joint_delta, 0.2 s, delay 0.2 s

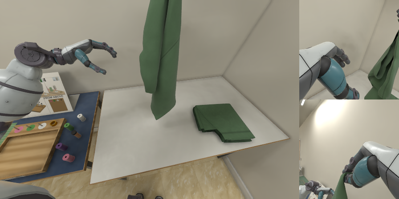R joints 108 50 -49 110 -61 42 -163, 609 -19 724, -10 81 -57, 58 52 63, 0, tips 21 45 154, 35 61 155, 5 60 153. L joints 36 58 4 119 110 -51 17, 606 250 425, -2 -86 -51, -90 23 -36, 86, tips 21 -5 153, 30 -111 154, 6 -111 155. Torso joints 482. Base. Camera 192 8 662, 65 7 -76, 11 -99 0

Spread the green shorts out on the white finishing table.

R448442584454563600423501t503530488i493481492m501495497 L565489428461519474547500t500500500i500500500m500499500 T498
